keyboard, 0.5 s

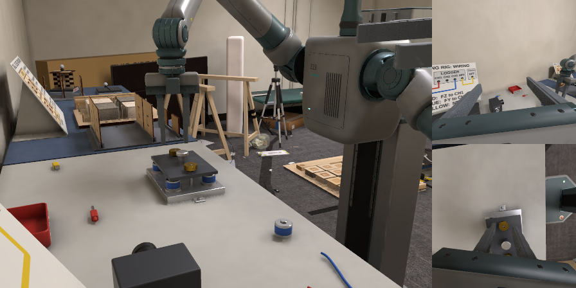R -108 270 945, 0 100 0, 99 0 13, 46. L 200 18 471, -100 7 6, 5 -15 99, 128. Base. Camera 371, 0 29 96, 100 1 0

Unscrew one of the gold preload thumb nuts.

R> f25 s1
